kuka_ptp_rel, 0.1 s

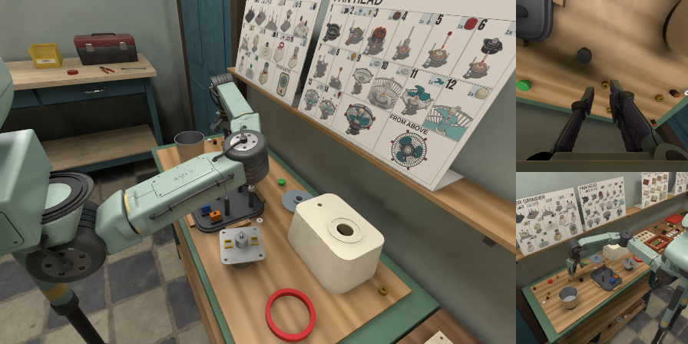R joints 4 101 -84 85 -90 90 -119, 715 375 116, 20 8 -98, -34 94 1, 26. Torso joints 619. Base. Camera 365 -422 615, 40 71 -58, 88 -47 3

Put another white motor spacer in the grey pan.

PTP_REL {A1 -0.07, A2 -0.01, A3 -0.03, A4 -0.07, A5 -0.01, A6 0.01, A7 0.00}
SET_base({forward 0.0, left 17.9, turn_left -0.06})
